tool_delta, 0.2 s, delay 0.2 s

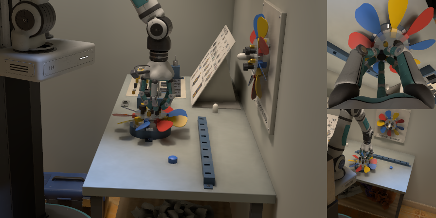R -3 509 1610, 0 100 0, 22 0 98, 28, tips 0 -22 147, 21 -7 147, 13 18 147, -13 18 146, -21 -7 146. Camera 614, 1 31 95, 100 -3 0

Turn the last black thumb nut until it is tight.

R500500501500501404501i500500500m500500500r500500500l500500500
